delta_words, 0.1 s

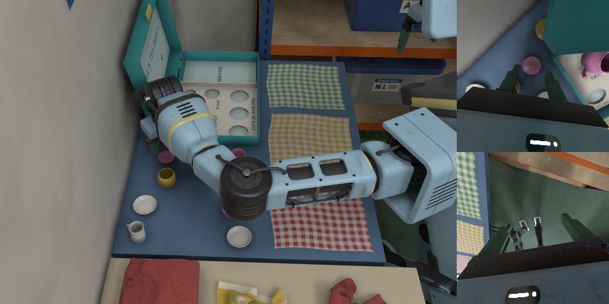R 547 782 1117, 0 100 0, 90 0 43, 110. L -165 889 813, -10 98 15, 79 -1 61, 52. Base. Camera 948, 0 75 66, 100 0 0

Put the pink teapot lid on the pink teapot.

R right 0 L down 7 near 1 tipaway 0 close 4 B500500500
